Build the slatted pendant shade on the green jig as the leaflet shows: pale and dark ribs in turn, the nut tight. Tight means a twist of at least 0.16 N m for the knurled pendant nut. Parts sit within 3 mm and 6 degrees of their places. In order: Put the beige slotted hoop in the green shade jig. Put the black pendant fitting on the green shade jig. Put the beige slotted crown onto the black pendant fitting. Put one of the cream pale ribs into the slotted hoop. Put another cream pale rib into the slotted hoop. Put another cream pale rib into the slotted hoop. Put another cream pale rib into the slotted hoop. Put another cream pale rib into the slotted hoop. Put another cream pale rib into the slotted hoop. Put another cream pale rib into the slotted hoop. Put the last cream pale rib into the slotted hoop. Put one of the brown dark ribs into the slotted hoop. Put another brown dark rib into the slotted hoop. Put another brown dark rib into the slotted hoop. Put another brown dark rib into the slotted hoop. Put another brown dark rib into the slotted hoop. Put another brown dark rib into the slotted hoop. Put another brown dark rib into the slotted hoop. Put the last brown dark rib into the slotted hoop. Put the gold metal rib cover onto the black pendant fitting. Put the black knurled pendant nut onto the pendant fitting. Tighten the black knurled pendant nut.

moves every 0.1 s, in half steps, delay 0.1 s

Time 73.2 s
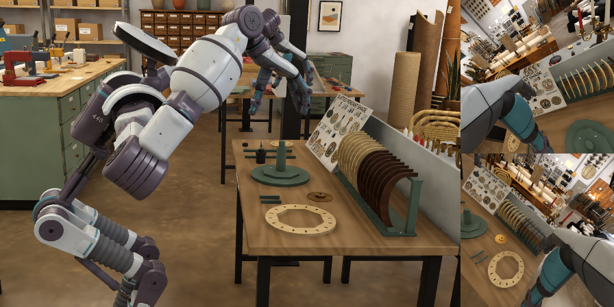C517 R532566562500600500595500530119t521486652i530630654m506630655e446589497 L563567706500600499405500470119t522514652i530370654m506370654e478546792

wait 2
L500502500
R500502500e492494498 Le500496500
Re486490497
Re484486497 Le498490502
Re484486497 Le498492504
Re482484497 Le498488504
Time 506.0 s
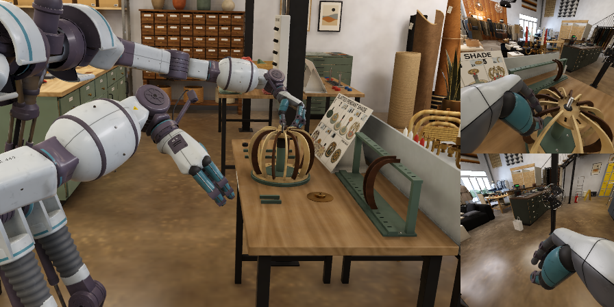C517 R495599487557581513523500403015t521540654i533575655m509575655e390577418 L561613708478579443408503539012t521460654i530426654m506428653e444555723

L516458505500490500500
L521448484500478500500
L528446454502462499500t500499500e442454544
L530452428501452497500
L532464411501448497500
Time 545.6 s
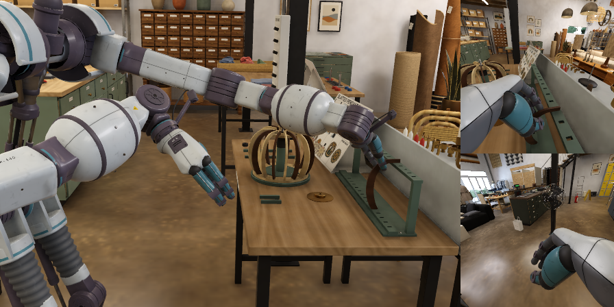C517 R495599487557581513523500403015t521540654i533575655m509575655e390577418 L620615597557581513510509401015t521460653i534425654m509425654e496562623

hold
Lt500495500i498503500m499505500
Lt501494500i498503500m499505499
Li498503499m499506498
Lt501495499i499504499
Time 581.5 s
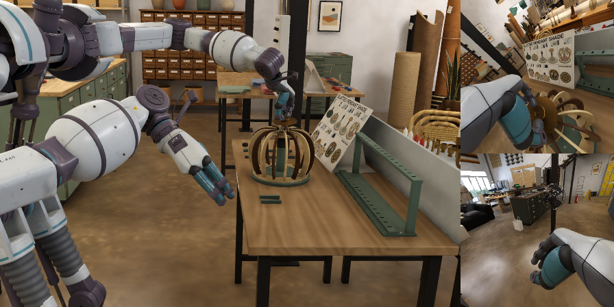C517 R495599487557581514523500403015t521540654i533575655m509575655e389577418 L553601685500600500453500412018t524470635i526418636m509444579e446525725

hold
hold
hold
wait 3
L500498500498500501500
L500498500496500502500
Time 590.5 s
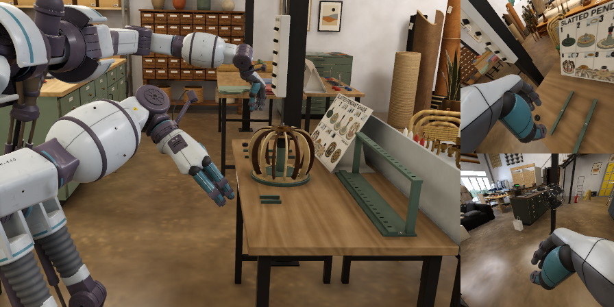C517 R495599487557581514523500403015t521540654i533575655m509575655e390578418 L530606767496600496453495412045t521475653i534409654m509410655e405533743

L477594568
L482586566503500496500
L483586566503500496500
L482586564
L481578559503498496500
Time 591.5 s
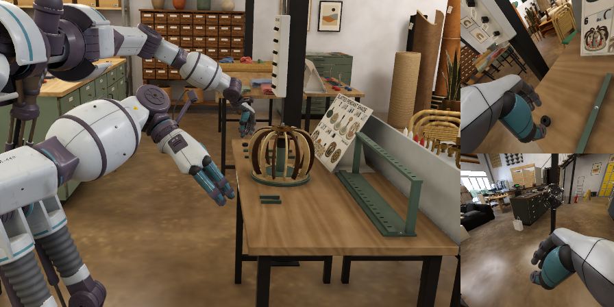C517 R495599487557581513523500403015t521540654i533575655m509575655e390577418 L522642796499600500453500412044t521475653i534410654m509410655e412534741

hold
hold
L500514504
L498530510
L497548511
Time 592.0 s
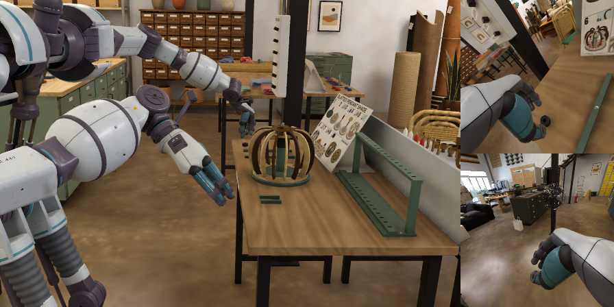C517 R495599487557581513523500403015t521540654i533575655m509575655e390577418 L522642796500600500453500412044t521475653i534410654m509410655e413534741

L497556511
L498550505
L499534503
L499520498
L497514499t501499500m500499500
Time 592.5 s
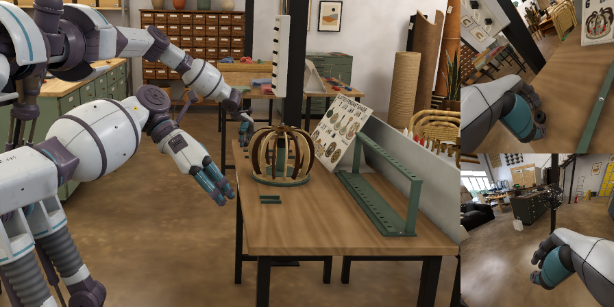C517 R495599487557581513523500403015t521540654i533575655m509575655e390577418 L522654798500600500453500412045t521475653i534410654m509410655e420536738

hold
hold
L501508502t501499500m500502500
L501502502t501495500i500505500m500505500
hold
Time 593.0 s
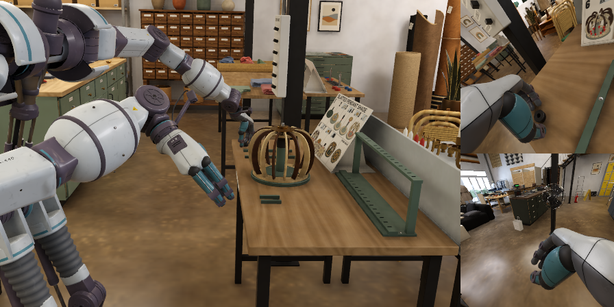C517 R494599487557581514523500403015t521540654i533575655m509575655e390577418 L522654798500600500453500412044t521474653i534409654m509410654e420536738

Li500505500m500505500
Lt500496500i500505500m500505500
Lt500496500i500505500m500505500
Lt500495500i500505500m500505500
Lt500495500i500505500m500505500
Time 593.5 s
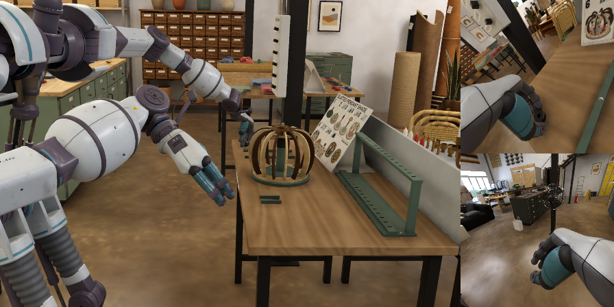C517 R495599487557581513523500403015t521540654i533575655m509575655e390577418 L522654798500600500453500412031t521469653i534417655m509419654e420536738

Lt500494500i500505500m500505500
Lt500494500i500505500m500505500
Lt500493500i500505500m500505500
Lt500498499i499500500m500505500
Lt500494498i499503499m500501499
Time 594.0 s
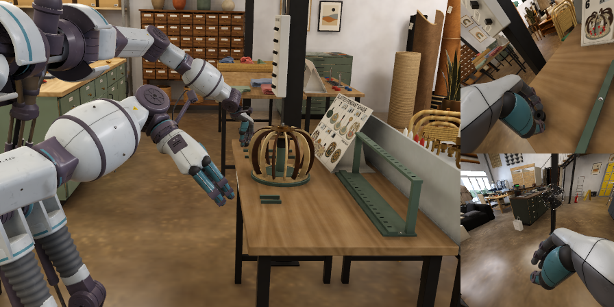C517 R495599487557581514523500403015t521540654i533575655m509575655e390577418 L522654798500600500453500412021t521466654i534423655m509426655e420536738

Lt501488497i499505498m500503498
Lt501483496i499508498m500504497
L498502501t502482496m500506498
L498498501i499508498m500506498
L499494503
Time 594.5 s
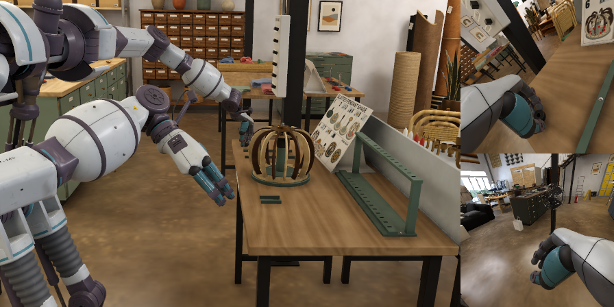C517 R495599487557581513523500403015t521540654i533575655m509575655e390577418 L522654798500600500453500412019t521464654i534423655m509427654e420536738

L501484502t501487496m499505497
L501474497t501489497i499507498m499504498
L505466484
L509462466
L515460442
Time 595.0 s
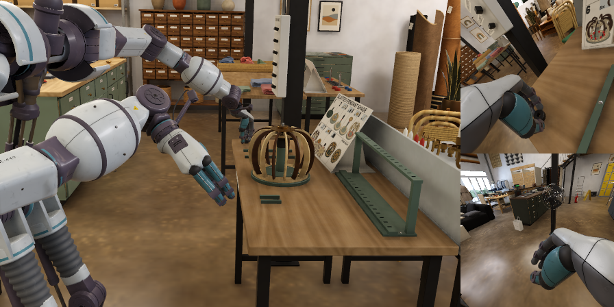C517 R495599487557581513523500403015t521540654i533575655m509575655e390577418 L522648796500600500453500412019t521464653i534422655m509427654e415534740

L523458423t501488497
L527456409t502487497i498508497m500505498
L525456406t502485496i498509497m500506498
L527456405t502484496
L527456405
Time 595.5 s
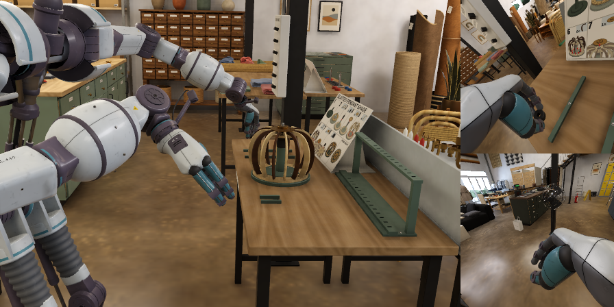C517 R495599487557581513523500403015t521540654i533575655m509575655e390577418 L527637777500600501453501412019t521464653i534423655m509427654e411533741

L527456405
L528456406
L528454406
L527454405
L527452405
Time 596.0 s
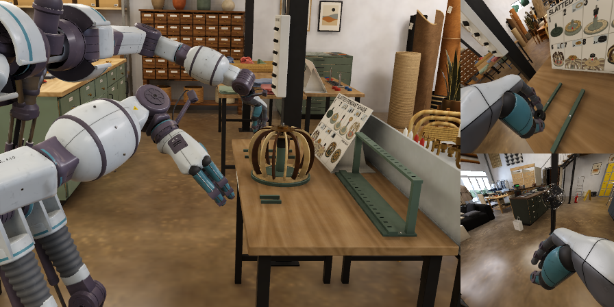C517 R495599487557581513523500403015t521540654i533575655m509575655e390577418 L534625752500600501453501412018t521463653i534422655m509427654e413532741

L526452407
L527452409
L526452407
L526450407
L526448407e548484484
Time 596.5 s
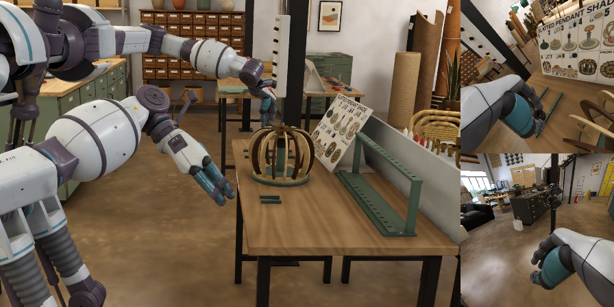C517 R495599487557581513523500403015t521540654i533575655m509575655e390577418 L541612728500600500453500412018t521463653i534422655m509427654e421531738

L525450410e552482479
L529444404t502487497m500505498e555484476
L529446404t502488497i499508498m500504498e557486475
L524460413t502487497m500505498
L523478418t502485496i499509497
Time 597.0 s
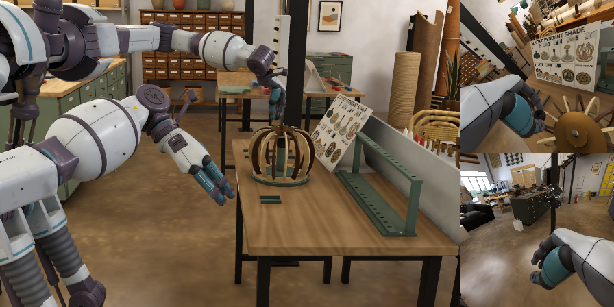C517 R495598487557581513523500403015t521540654i533575655m509575655e390577418 L548599704500600500453500412019t521464653i534422655m509427654e433528733

L523486427t501487497
L517506442t501489497i499507498m500504498
L511514456
L506510477
hold
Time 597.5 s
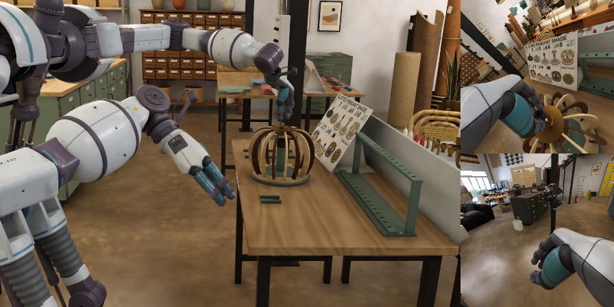C517 R495599487557581513523500403015t521540654i533575655m509575655e390578418 L553597685500600500453500412019t521464653i535423655m509427654e446526726

hold
hold
hold
hold
hold
L498500501
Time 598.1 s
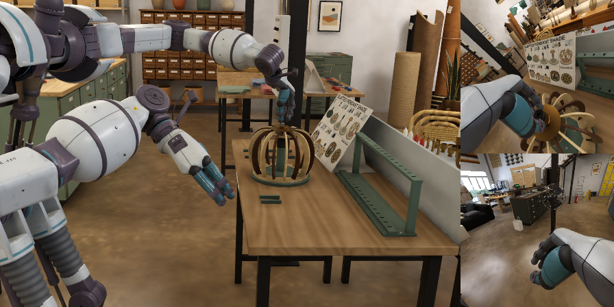C517 R495599487557581513523500403015t521540654i533575655m509575655e390578418 L553597685500600500453500412019t521464653i535423655m509427654e446526726

L497502504
L496504505
L496508505
L497508504
L498508501
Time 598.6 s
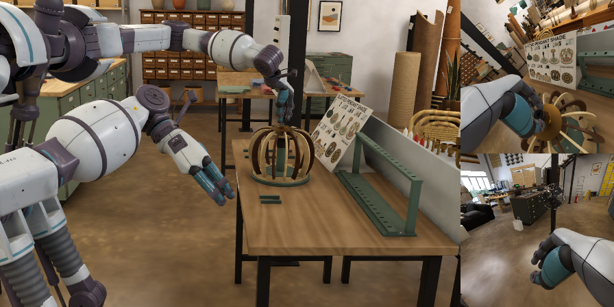C517 R495599487557581513523500403015t521540654i533575655m509575655e390578418 L552598686500600500453500412019t521464653i535423655m509427654e445527727

L500506500
hold
hold
L500502500
hold
hold
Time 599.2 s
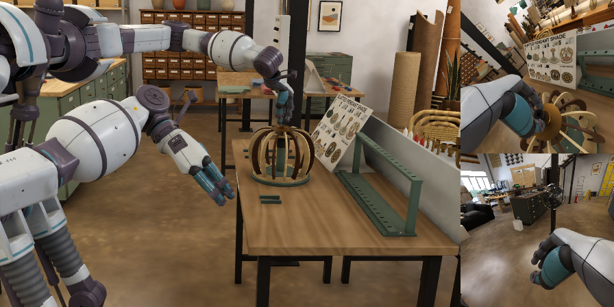C517 R495599487557581513523500403015t521540654i533575655m509575655e390578418 L552599686500600500453500412019t521464653i535423655m509427654e445527727

hold
L500502500
L500504500
L500506500
Lt502489498i498508498
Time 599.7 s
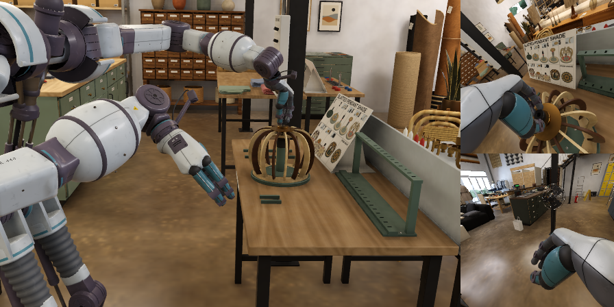C517 R495599487557581513523500403015t521540654i533575655m509575655e390578418 L552600686500600500453500412019t521464653i535423655m509427654e445527727

L498502501
hold
Lt502487497
Lt502486496i498509497m499505498
Lt502484496m499506498
hold
L500502500500506500500i499510497
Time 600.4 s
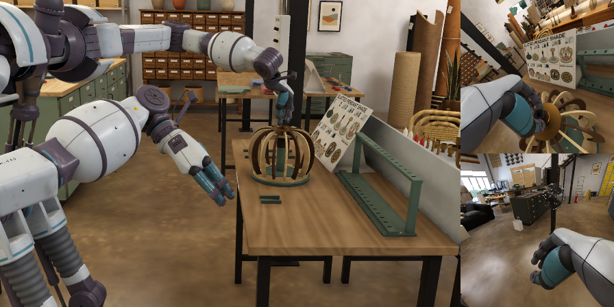C517 R495599487557581513523500403015t521540654i533575655m509575655e390578418 L552600686500600500453500412019t522464653i534423655m509427654e445527727

L500504500500540500500
L501504502500578500500e434504537
L499504503500596500500
L500504500497598499500
L500504500497592499500
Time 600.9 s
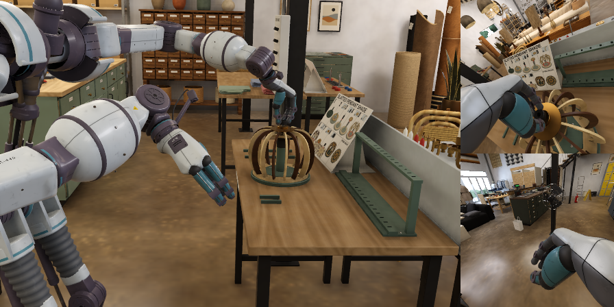C517 R494599487557581514523500403015t521540654i533575655m509575655e390577418 L552600686499600501414500449018t522463653i535422655m509427654e431529734

L502504499497584499500
L502504499497576499500
L502504499497570499500
L500504500497564499500
L500504500497562499500
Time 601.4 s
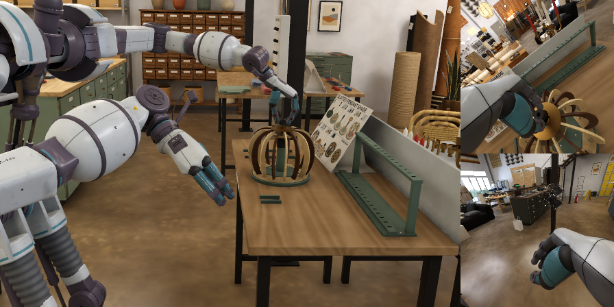C517 R495599487557581514523500403015t521540654i533575655m509575655e390577418 L553600686500600502402500518018t522463653i535422655m509427654e424530737

L501504497497562499500
L501504497498564501500e520496492
L501504497498564501500
L501504497498568501500
L501504497499572503500e551496476
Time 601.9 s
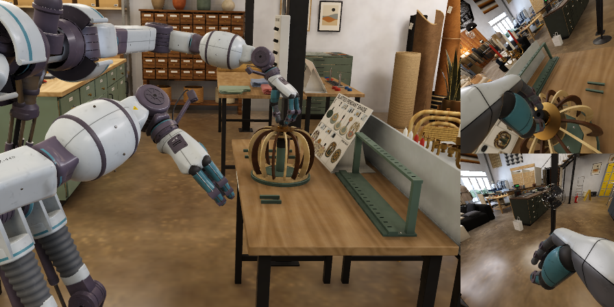C517 R495599487557581513523500403015t521540654i533575655m509575655e390577418 L553600686501600501423500564018t522463653i535422655m509427654e428529736

L501504497499578503500
L501504497501588502500
L500504496501596502500e591500445
L498504496501600502500
L498504496502602504500
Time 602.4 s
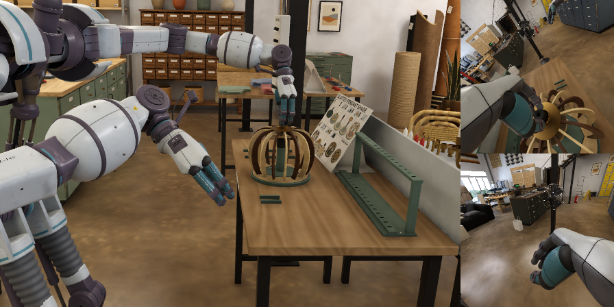C517 R495599487557581513523500403015t521540654i533575655m509575655e390577418 L553600685502600500496500600018t522463654i535423655m509427654e450529723

L498504496502602504500e597502422
L498504496502600504500
L499504498504600503500
L497504499504600503500e563494435
L496504500504600503500
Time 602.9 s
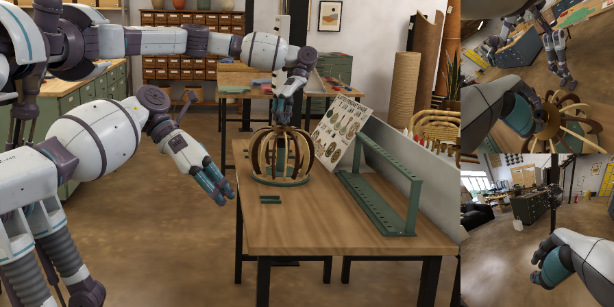C517 R495599487557581513523500403015t521540654i533575655m509575655e390577418 L553601685502600498570500571018t522464654i534423655m509428654e467530709

L497502499504586503500
L497502499504548503500
L498504501504516503500
hold
hold
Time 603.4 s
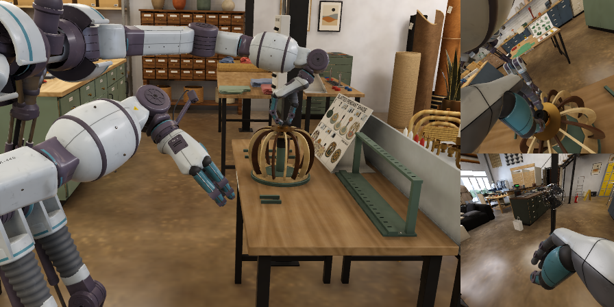C517 R495599487557581513523500403015t521540654i533575655m509575655e390577418 L553601684500600498598500521018t522464654i535423655m509428654e473529701

Lt501485496m500504498
Lt500493498i499504499m500502499
Lt501500500i500499500m500500501
Lt500501500m500499500
Li500499500m500499500
Li500499500m500498500
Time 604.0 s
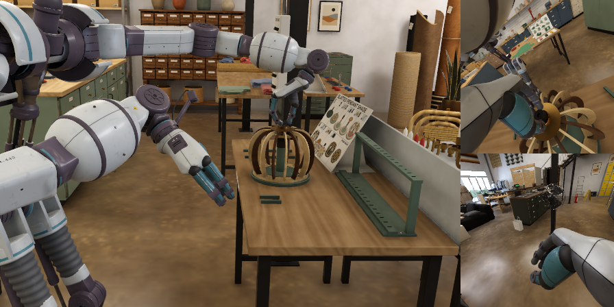C517 R495599487557581513523500403015t521540654i533575655m509575655e390577418 L552601684500600499598500521022t522467654i535422655m509427654e474529701

Lt500501500i500498500m500498500
Lt500504500i500495500m500493500
Lt500505499m500488500
Lt500503499i499497500m500492500
Lt500499500
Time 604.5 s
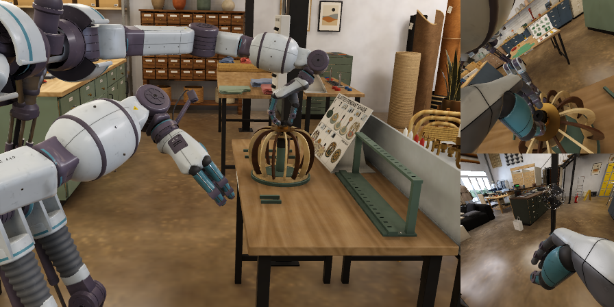C517 R495599487557581513523500403015t521540654i533575655m509575655e390577418 L552601685500600499598500521034t521471653i534417655m509416654e474529701

Lt500497500
hold
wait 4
L500500500500468500500e491496509
L500500500502434499500
L499500503500410500500
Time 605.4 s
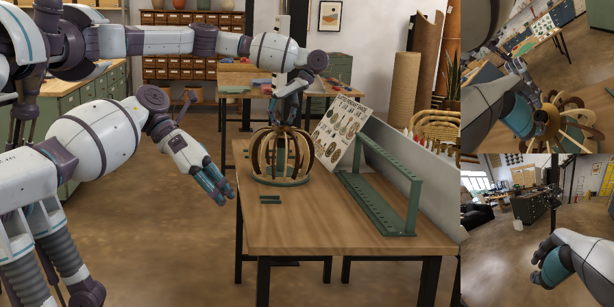C517 R495599487557581514523500403015t521540654i533575655m509575655e390577418 L553601684500600500593500536032t522468653i534417655m509416654e472529703

L499500503499396498500e445506558
L497500504499388498500
L496498502496388497500
L496500502496388497500e400498584
L500496500496388497500
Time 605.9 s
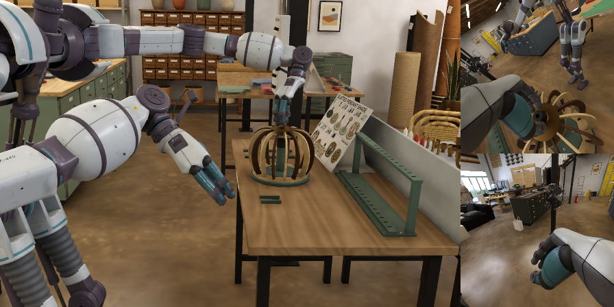C517 R495599487557581514523500403015t521540654i533575655m509575655e389577418 L552601685500600502525498597032t521468653i534416655m509416654e453530721

L499496498496394497500
L497498499495402496500
L500498500497412495500
L500498500498424496500
L499498498498430496500
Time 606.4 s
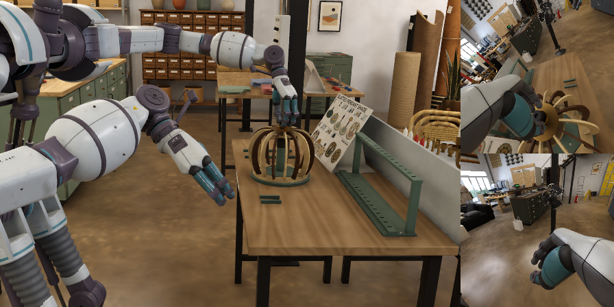C517 R495599487557581514523500403015t521540654i533575655m509575655e390577418 L553601685499600501446498584031t521468653i534416655m509416654e435529732

L499500498500432496500
L499500498501434497500
L499500498499436498500
L499500498501438497500
L500500500501436497500
